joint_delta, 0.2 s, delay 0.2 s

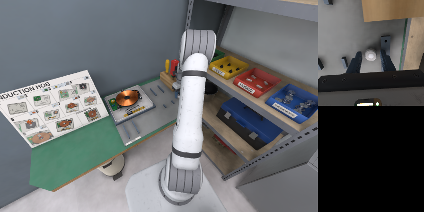R joints 31 37 98 0 45 -39, 533 -289 27, -1 1 -100, 14 -99 -1, 42. Torso joints 419. Base. Camera -5 118 648, 60 -27 -75, -41 -91 0

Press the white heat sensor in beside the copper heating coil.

R500500500500500500474 B500500500
